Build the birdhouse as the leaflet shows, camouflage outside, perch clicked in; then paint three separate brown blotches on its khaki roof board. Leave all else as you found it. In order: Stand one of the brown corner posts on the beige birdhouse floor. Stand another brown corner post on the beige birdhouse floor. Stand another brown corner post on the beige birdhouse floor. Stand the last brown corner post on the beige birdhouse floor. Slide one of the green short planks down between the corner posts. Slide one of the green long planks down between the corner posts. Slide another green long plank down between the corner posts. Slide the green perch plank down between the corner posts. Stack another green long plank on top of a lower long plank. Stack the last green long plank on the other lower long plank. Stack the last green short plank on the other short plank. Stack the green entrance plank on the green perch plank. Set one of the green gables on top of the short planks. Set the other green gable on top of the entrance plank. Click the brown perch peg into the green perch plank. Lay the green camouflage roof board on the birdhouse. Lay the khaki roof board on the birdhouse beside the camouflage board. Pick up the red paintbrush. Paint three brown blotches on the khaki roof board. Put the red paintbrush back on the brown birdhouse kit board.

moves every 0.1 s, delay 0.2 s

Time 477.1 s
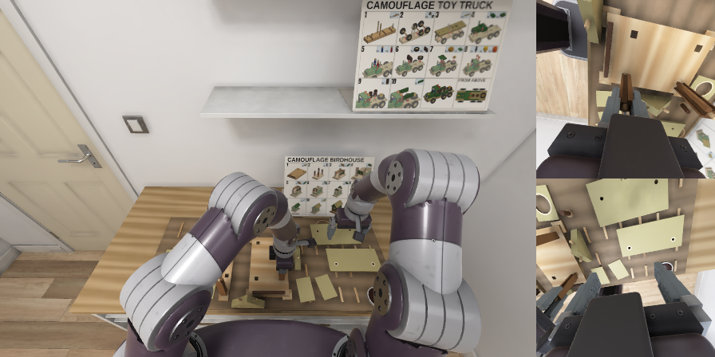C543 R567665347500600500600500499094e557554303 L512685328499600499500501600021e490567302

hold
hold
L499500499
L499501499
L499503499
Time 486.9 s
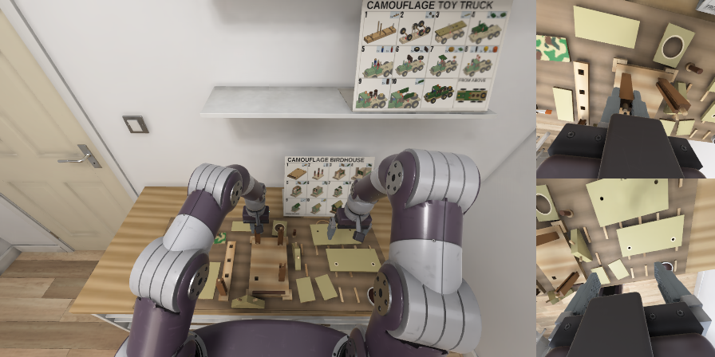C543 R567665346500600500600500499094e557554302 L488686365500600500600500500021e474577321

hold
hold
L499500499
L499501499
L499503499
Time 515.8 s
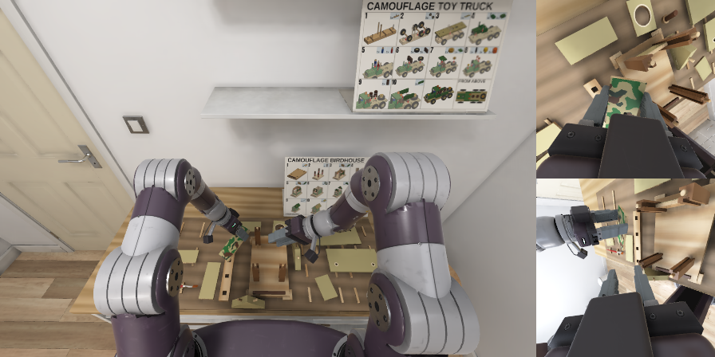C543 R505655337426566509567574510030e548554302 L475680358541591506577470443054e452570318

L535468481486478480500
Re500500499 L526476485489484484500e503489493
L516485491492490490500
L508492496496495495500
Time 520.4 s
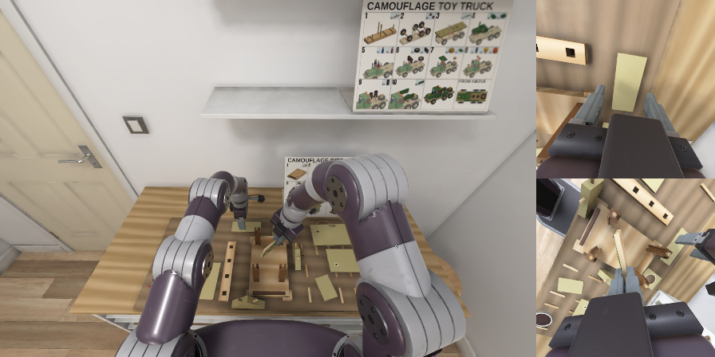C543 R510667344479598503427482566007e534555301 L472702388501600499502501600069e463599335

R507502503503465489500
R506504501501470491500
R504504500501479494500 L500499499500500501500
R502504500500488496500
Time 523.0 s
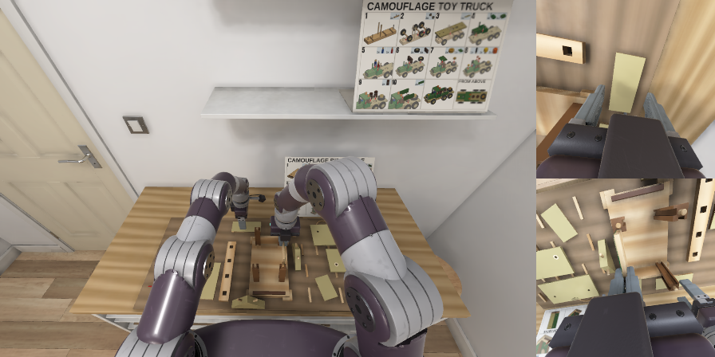C543 R515676347500600500400500500007e528562307 L472703389500600500500500600069e464601335

R499520499 L486519499
R500526499 L489521499
R500530500500500500500 L494519499
R501531500 L497514499
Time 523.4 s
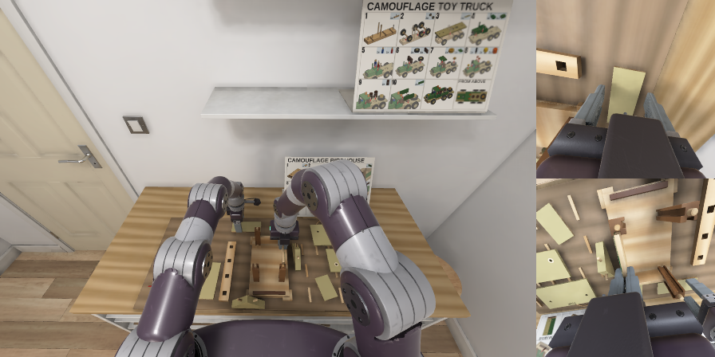C543 R515683347500600499400500500007e527566310 L466710389501600500500500600069e461605336

R501529498 L499507499501500500460
R500525498 L500503499500500500460
R500519499 L501500499500500500460
R500513500 L501500499500500500490
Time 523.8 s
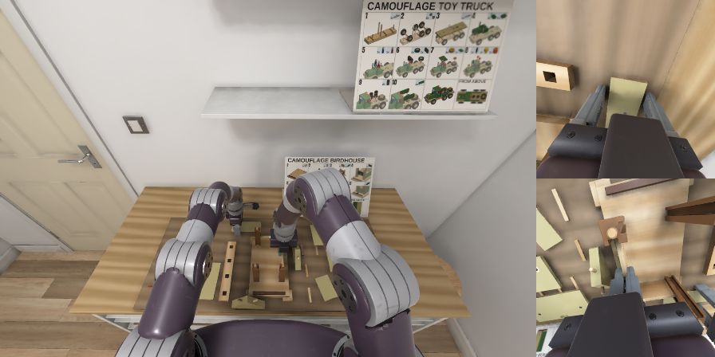C543 R515696347500600499400500500007e525575316 L465715388501600500500500600055e460610337

R501507500500500500515 L500499499501500500490
R501503499 L500499499501500500490
hold
hold
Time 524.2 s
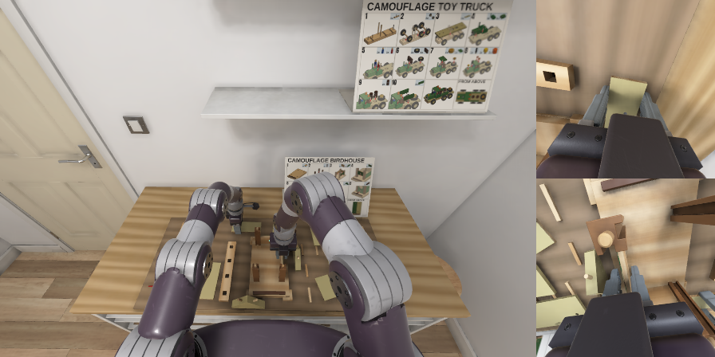C543 R515701347501600499400501500022e524580319 L465715389501600500500500600054e460611337

R500498499
R500495499
R500490499
R500483498 L501497500
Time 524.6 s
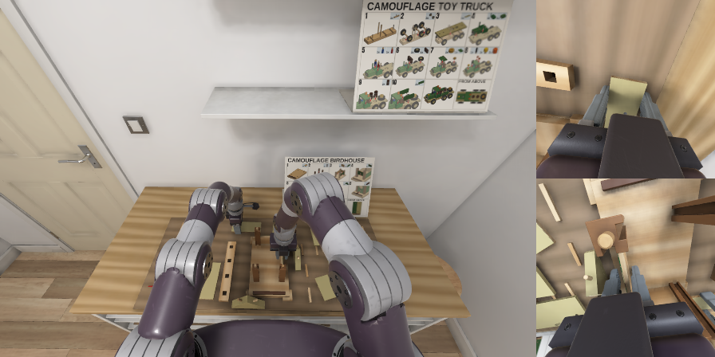C543 R515701347500600499400500500022e524581319 L465715388501600500500500600054e460611337

R500476498500503501500 L501492499
R499473498500510503500 L501482498500501500500
R498473497500518505500 L502472496500503499500
R498477496499527507500 L504459493500506497500
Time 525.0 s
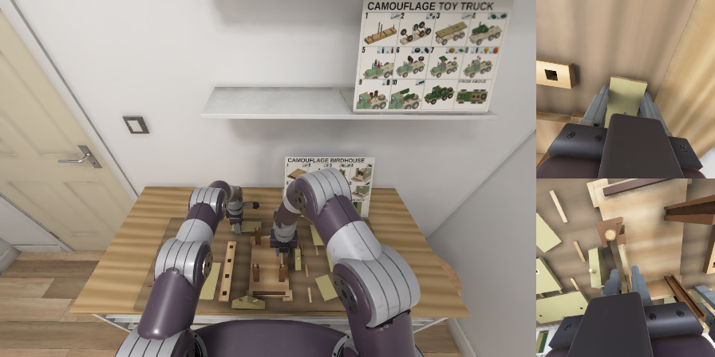C543 R515693346499600499400499504022e525575316 L465713388501600500500500600054e460609337

R497481495498534510500 L506449490500509496500
R496483495497538511500 L509443488501513495500
R496484495495540512500 L511442485501516493500
R496485495493540512500 L513449480502520491500
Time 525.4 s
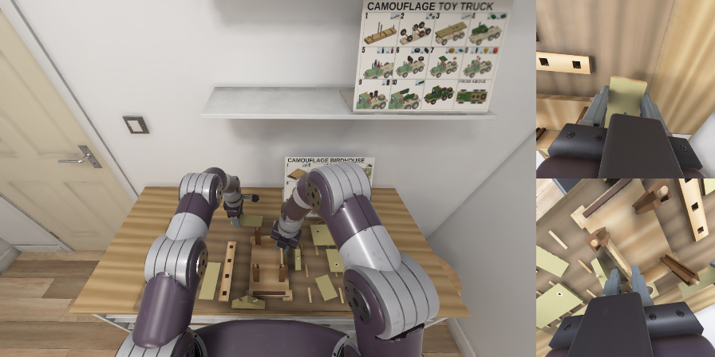C543 R513684345487599501412488545022e530567311 L467695386506600502511498599054e460594334

R495485495491540512500e511490496 L516459476504525489500e497477489
R495484494489539513500e512491496 L520471472507530487500e495468480
R495484495488538513500e512492495 L523479467511534485500
R496484495487538513500 L524484465514536485500
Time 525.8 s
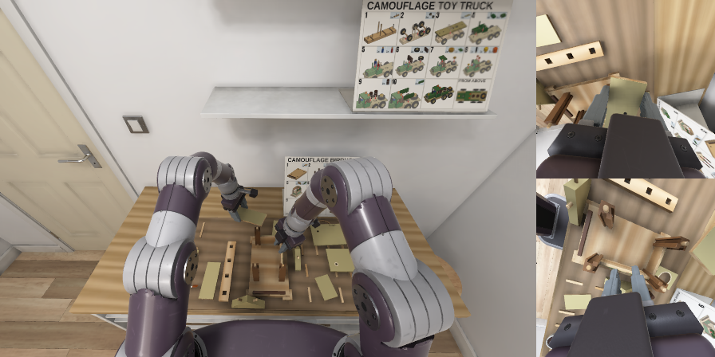C543 R511677343471596503457484589022e535562308 L473675378520598503542488590054e458574325

R496485493485537513500 L525488465515536485500
R495483494483536514500 L525487465517535485500
R495483495482536514508 L524488465519534485500
R496484495480535514500 L523488467521531486500
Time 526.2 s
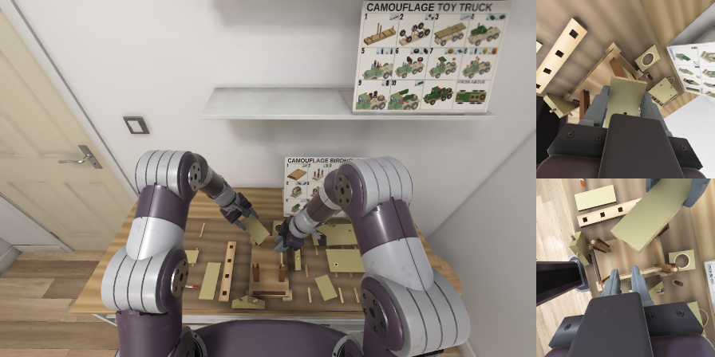C543 R509671342455589505514501599022e539559305 L484669364543590508575460553054e456564316

R496484494479533514500 L521489471520527488500
R496483494478532514500 L516492477516520491500
R496483494476531515500 L511494484511513493500
R497484495475529515500 L506496491506507496500
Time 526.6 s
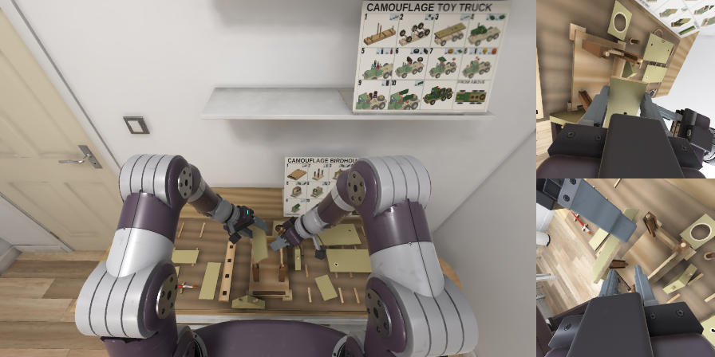C543 R507664340441580507558536574030e543557303 L493665351562578510578437504054e455561309

R497485496476527514500
R497488496480521511500 L501499498501501500500
R498491496485515508500 Le500497508
R499494497491508505500 L500499499
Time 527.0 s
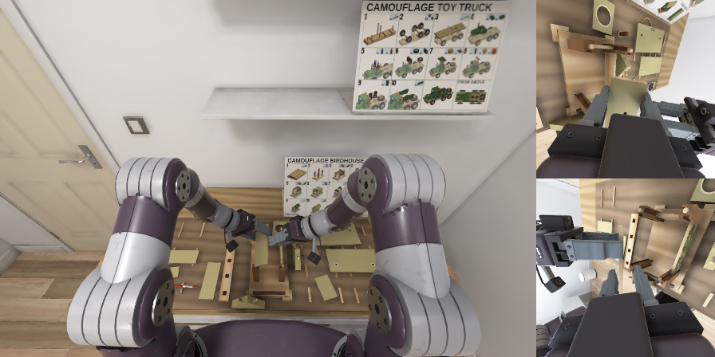C543 R506658338429570509569567526030e547555303 L495664348567574510575434492054e455561307

R499497498496503503500
R500499499499501501500
hold
hold
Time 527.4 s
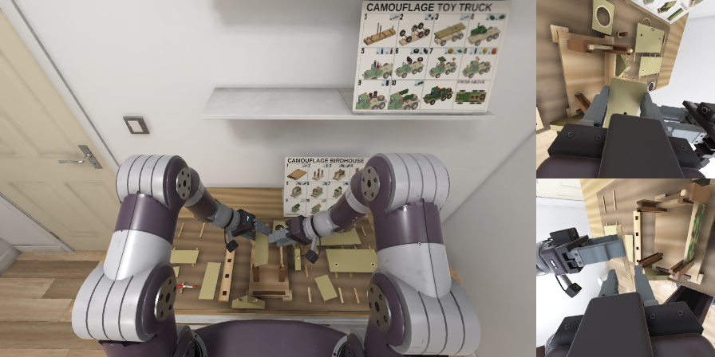C543 R505656337425566509566574510030e548555303 L495664348566574511575434491054e455560308

hold
R497502499
R495505500501500500500
R491508501502500500500
R488511502
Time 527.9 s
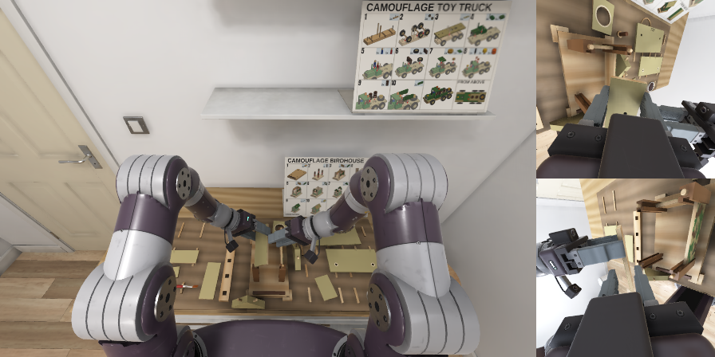C543 R505657338425566509567574510030e548555303 L495664348566574511575434491054e455560308

R487511502502501500500
R489509501
R492506500
R496503499500500501470
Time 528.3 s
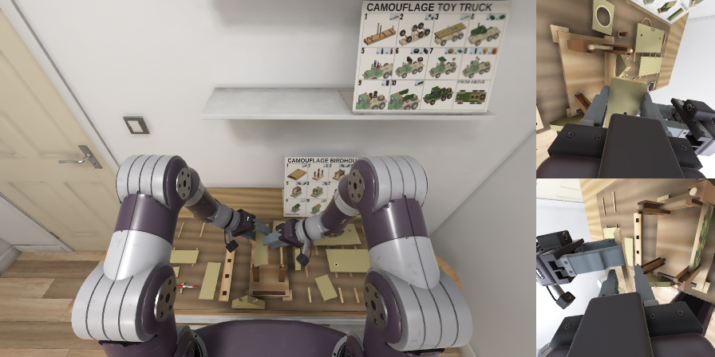C543 R500661339425566512567574512030e545559306 L495664348566574511575434491054e455560308

hold
hold
hold
L500499499500500500519
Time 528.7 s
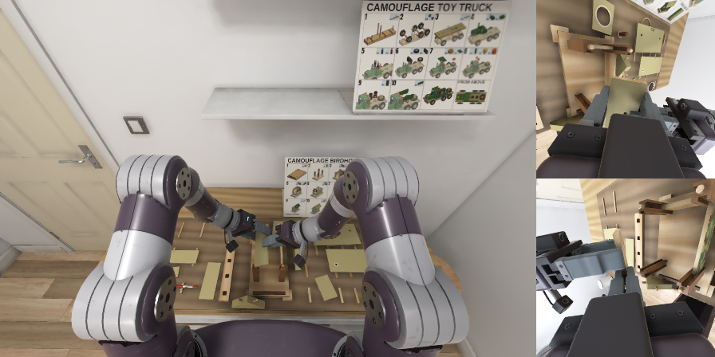C543 R498663339425565511566574512008e543560307 L495664348566574511575434491054e455560308

hold
hold
hold
L499499498
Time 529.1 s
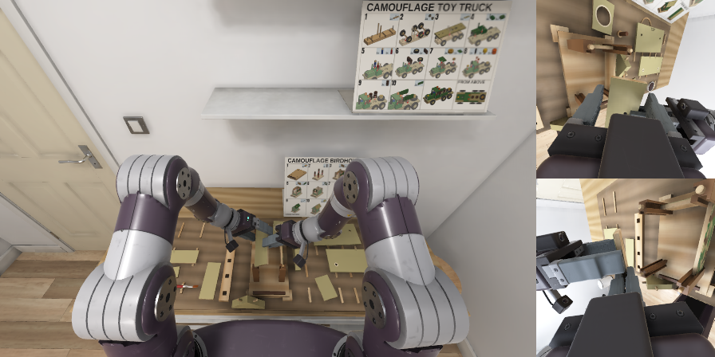C543 R498663339425565512566574512007e543560307 L495664348566574510575434491073e455560308

L496496498
R499500499500500499500 L490493497
R499500500500500496500 L479494496499499502500
R498501501499500491500 L469499495498499505500
R496504501496500483500 L458509493497499508500
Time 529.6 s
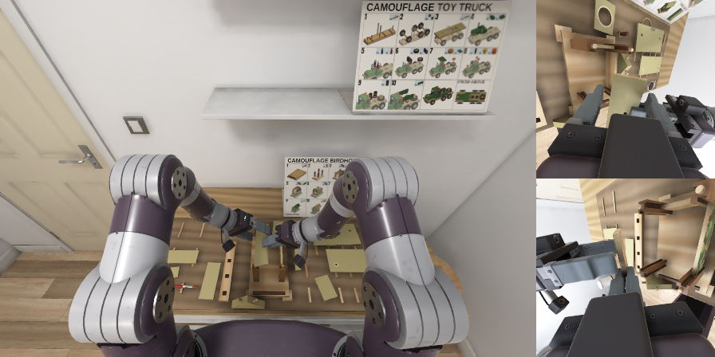C543 R498663339426566511567573512007e543560307 L492662347566574510575434491073e453559307

R495506501495501476500 L450518492497498511500
R496505502495501473500 L449522493497498512500
R497504503496501473500 L453523493497498512500
R496504505496501474500 L454524493497498512521
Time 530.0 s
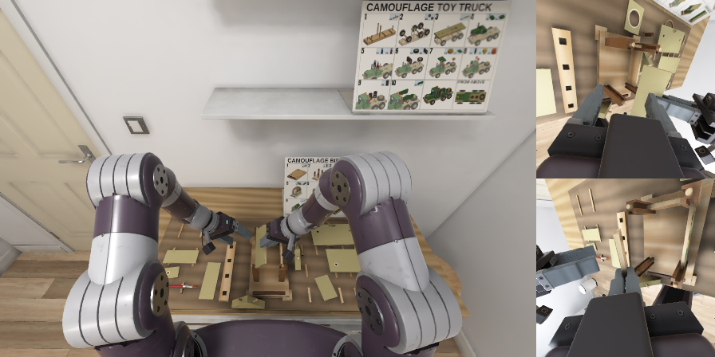C543 R497665340447584507585553507007e537556304 L473667345557582509582444496073e446558306

R493504506496502474500 L452525492496497512500
R492504507497502475500e483505501 L449525492496497513500e479509510
R490506508498502480500e473517505 L445527492497497514500
R489507509498503485500e476519508 L443528491497497515500
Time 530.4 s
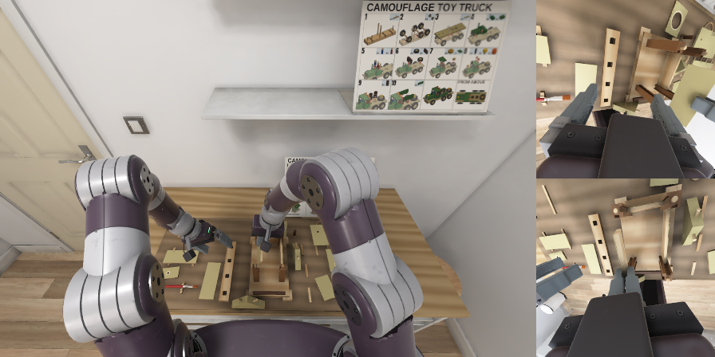C543 R495667342478597502597522504007e525555303 L456676342544589507590455500094e438562309

R491506506499502492500e484514507 L442528491497497515500
R495505503500501498500e492508504 L442529490497496515500
R498503500501501500500e497504502 L442528490497496515500
Re498502501 L444527491498497515500
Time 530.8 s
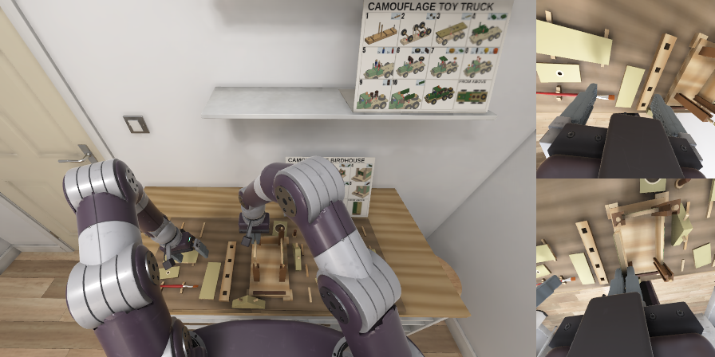C543 R490669346500600500600500501007e516561305 L429689338524597503597476507094e428567312

L451523492498497514500
L461518494498497511500
L475512496499498508500
L486506497
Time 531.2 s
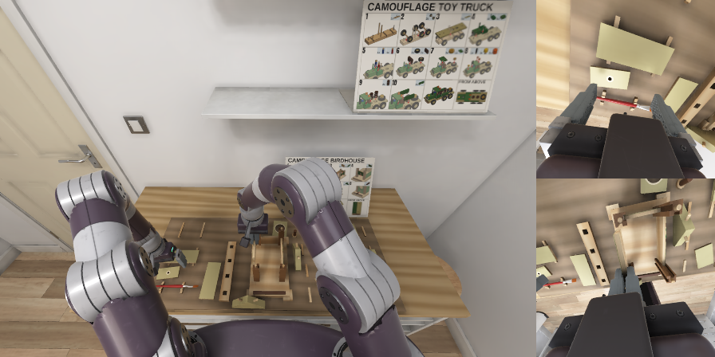C543 R489670346500600500600500500007e515562306 L406700334506600500599494512094e417576314

L494501498500500503500
L499500499
hold
L501499499
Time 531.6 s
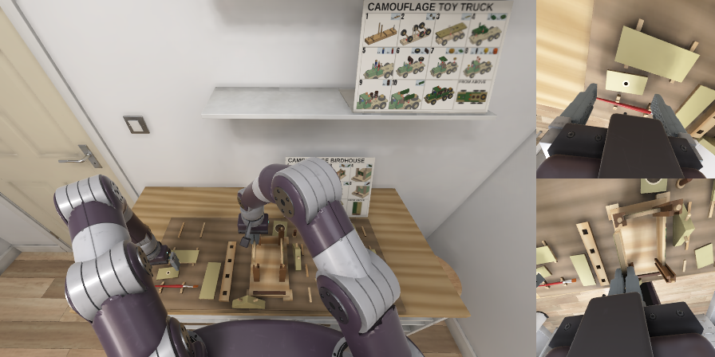C543 R489670346500600500600500500007e515562306 L400703334500600500599500513094e414580314

hold
hold
R502499499
L502499498
hold
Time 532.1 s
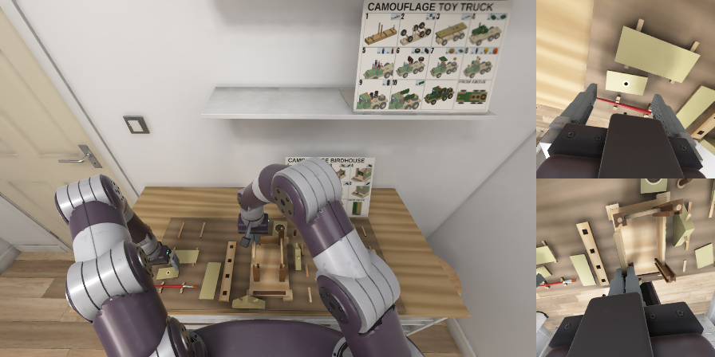C543 R489670346500600500600500500007e515562306 L401703334500600499599500513094e414580314

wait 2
R502499500
hold
R502500501
R503500502
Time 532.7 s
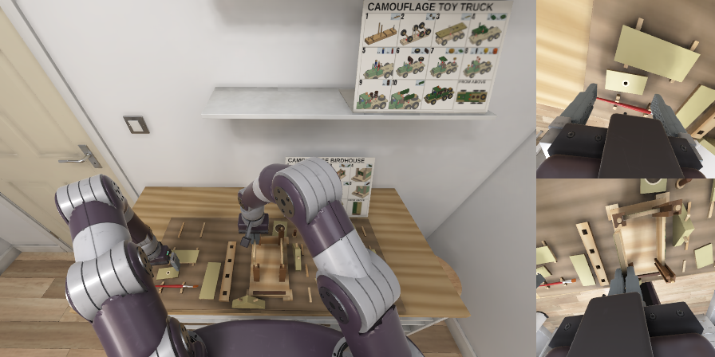C543 R490670346500600500600500500007e516562306 L401703333500600499599500513094e414580314

R503500502500499500500
R502501501
R501503500
R501504500
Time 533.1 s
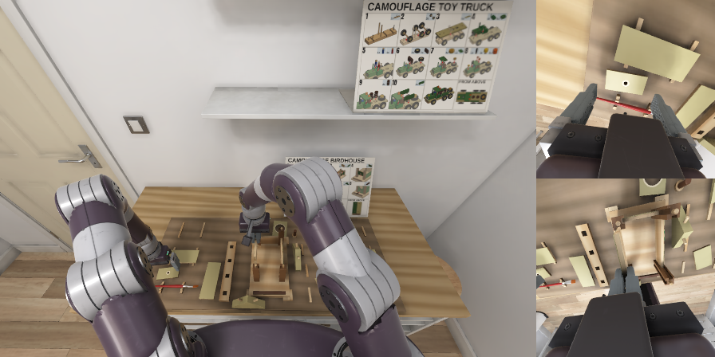C543 R491671347500600500600500501007e516562306 L401703333500600499599500513094e414580314

R501504499
R501505499
R501506499
R501506499
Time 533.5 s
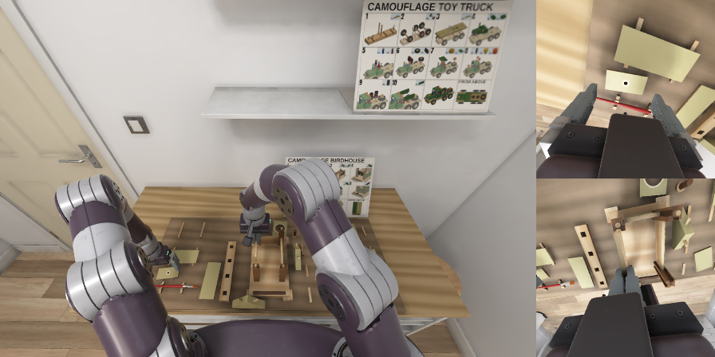C543 R491673348500600500600500501007e515563307 L401703333500600499599500513094e414580314

R501504499
R501502499
hold
hold
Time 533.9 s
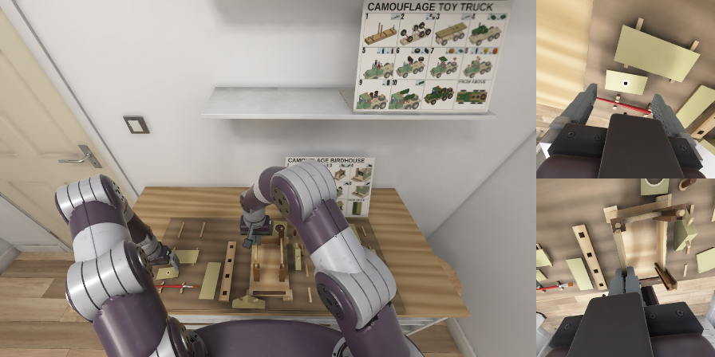C543 R491675348500600500600500501007e515565308 L401703333500600499599500513094e414580314

hold
R501503499 L500502500
R501507499 L500507500
R501514499 L501514501
R501521499 L501519501500500500500
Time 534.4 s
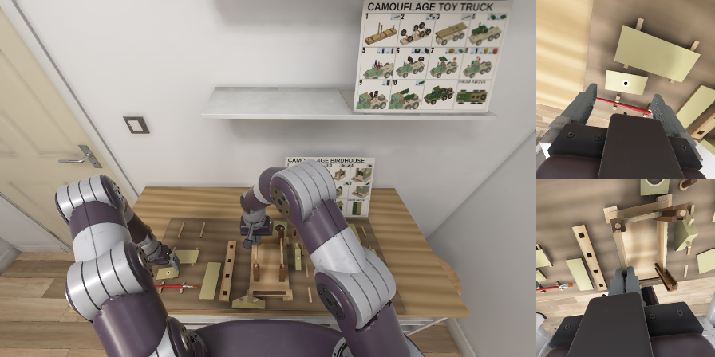C543 R491676348500600500600500501007e514565309 L401703333500600499599500513094e414580315

R501526499 L501520501
R501529499 L500518500500499500500
R501530499 L501513499
R501529499 L501507499500500500460
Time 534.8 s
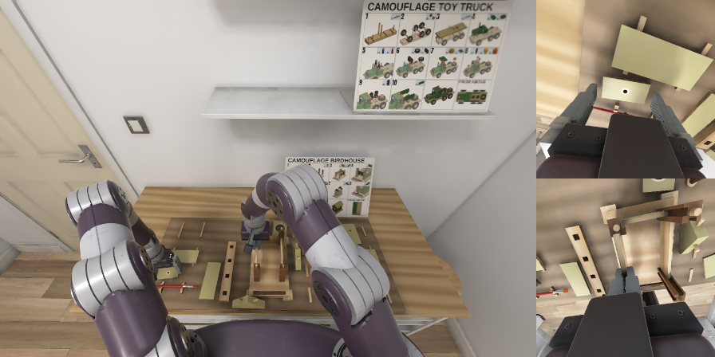C543 R491685348500600500600500501007e512571312 L401711334500600499599500513094e413587317

R501525499 L501502500500500500460
R501521499 L501500500500500500460
R501513499 L501500499500500500490
R501507499501500500515 L501499499500500500490
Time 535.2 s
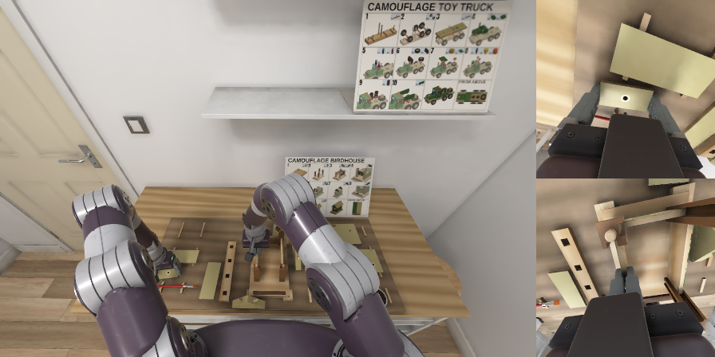C543 R491698348500600500600500501007e509580316 L401715334501600498599500514082e412591318

L501497499500500500490
L504493500501499499500
R501496500 L512485500501495498500
R501490499 L523479500500491496500
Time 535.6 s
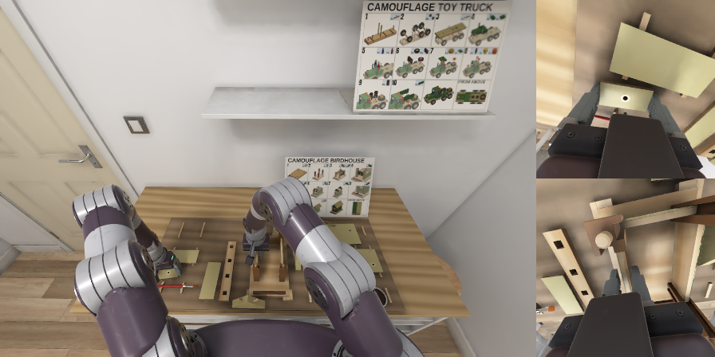C543 R491702348500600500600500501022e509584318 L401715334501600498599500513082e412591318

R502481498 L537475500500486492500
R504473497 L549473501500481488500
R509464495500499500500 L557471501499477487500
R515459492500499501500 L560470501498476486500
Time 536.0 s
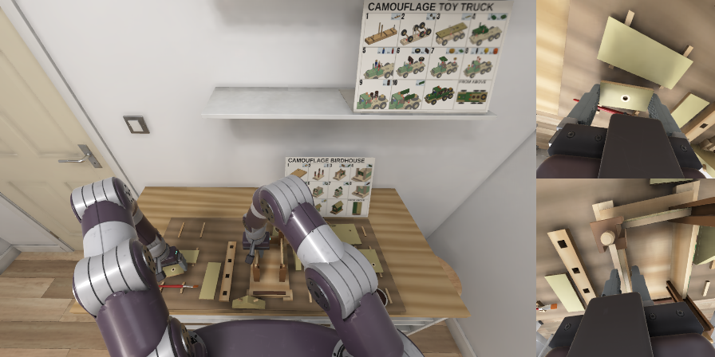C543 R491698347500600501600500501022e510580316 L410707335507600500596494527082e417583317

R521458489500498506500 L561470501497476485500
R523459488500498511508 L560470501496476484500
R520463487501498518500 L559471501495477485500
R516468488502498524500 L557471502495479485500
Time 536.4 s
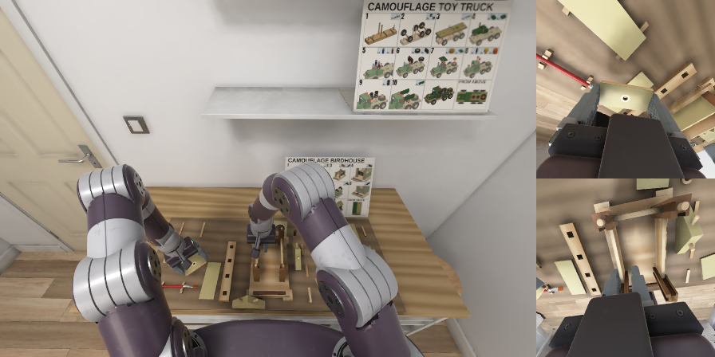C543 R496682345496600501600504502022e517566310 L434695336524597502578479558082e429572315

R514470490503499528500 L556471502494479485500
R513469491504499532500 L557471502492479484500
R511470492504499532500 L558471501491479484500
R510473493504499529500 L559470501490479484500
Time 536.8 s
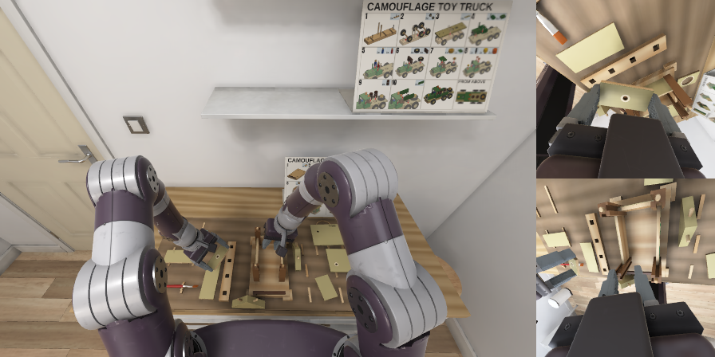C543 R503667340464593504593535505030e534554302 L458683337542591506550472582082e439565313

R508479495504499522500 L556471502489481484500
R505486496503500514500 L551473502489483485500
R502492498501500507500 L540479501491487488500
L527485500494491491500
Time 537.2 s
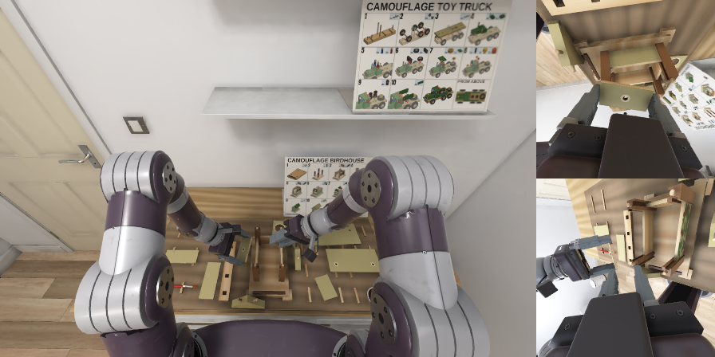C543 R507656337430571509572569510030e547554300 L482671338558581509516478596082e449559310

L515491500
L505496499499499498500
L501498499
hold
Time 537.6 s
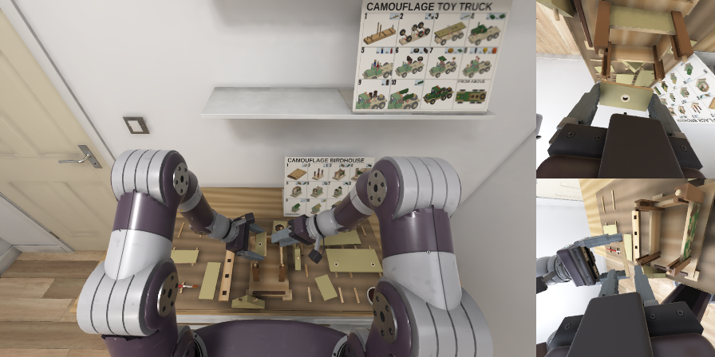C543 R507654337426567509567573510030e549554300 L495665339566574510500486599082e455557308

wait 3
R499500498 L499500499
hold
R500499499
hold
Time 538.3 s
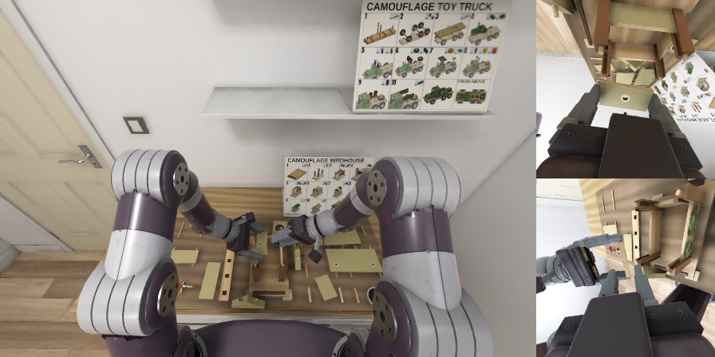C543 R507654337426567509567573510030e549554300 L495665339567574510500487599082e455557308

hold
R497502499500500501500
R494505499
R489509500500500501500
R485512500
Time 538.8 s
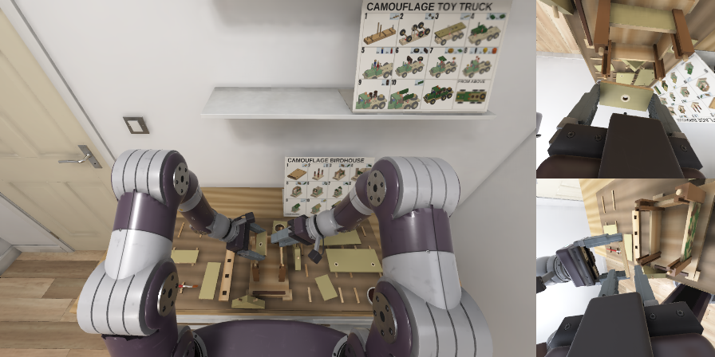C543 R507655337426566509567574510030e549554300 L495665339567574510500487599082e455557308

R483513501500500501500
R484513501
R488511500
R492507499501501500470
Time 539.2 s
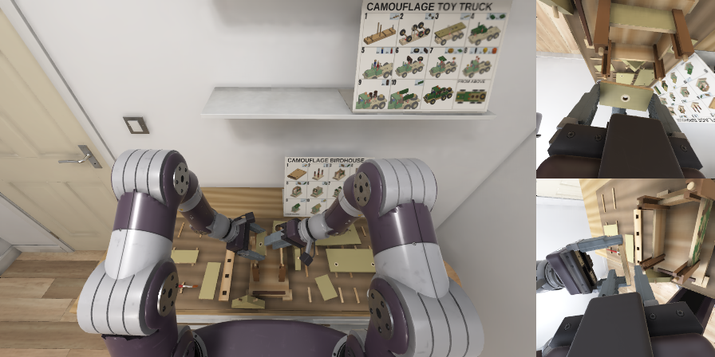C543 R502659337425565509566574510030e546559304 L495665339567574510500487599082e455557308

R496503499
hold
R500499499
L500499499500499499514
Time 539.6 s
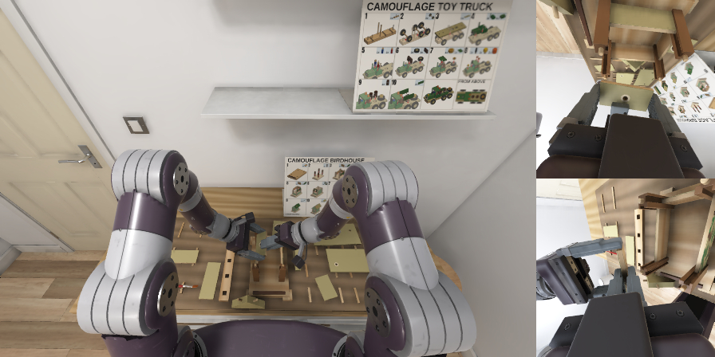C543 R497663337425565509566575510008e543561306 L495665339567574510500487599082e455557308

hold
L500499499500500500500
hold
hold
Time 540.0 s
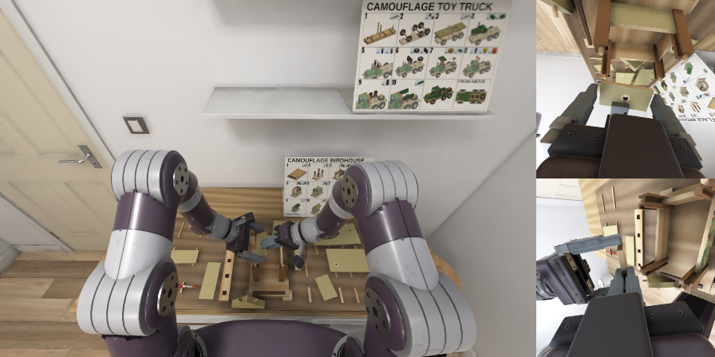C543 R497663338425565510566575510008e543561306 L495665339567573510499487599094e455558308

L499498499
L496496499
R500500499501499500500 L489494499500500501500
R500500498502498498500 L481494499500500502500
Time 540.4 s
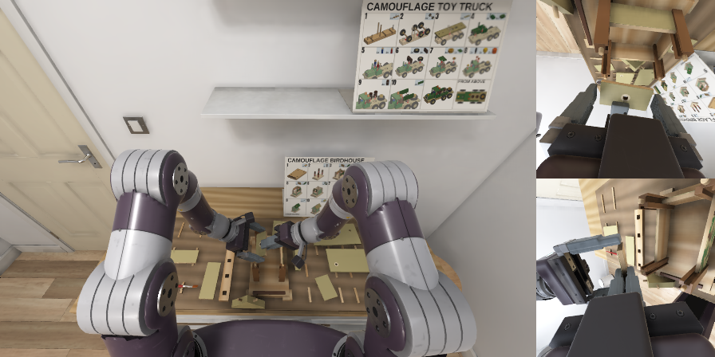C543 R497663338425565510566575510008e543561306 L494664339567574510500487599094e455557308

R501501497506494494500 L469500500499500505500
R502502495511488489500 L458508502498499509500
R502504493515482484500 L450517506498499512500
R503505492517477480500 L445525508498499514475
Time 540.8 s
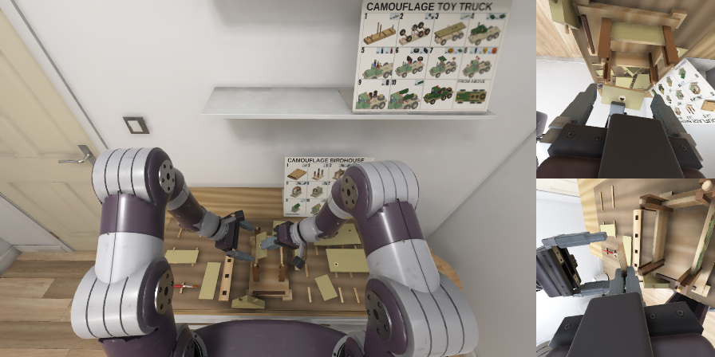C543 R497664337428569509569570520008e542561305 L484664339563577510500488599094e450555306

R505506492518473478500 L442529508497499515500
R506506492517470477500 L441530508497499516500
R505505491514469478500 L441529508498499516500
R505504491512468478500 L441529508498499516500
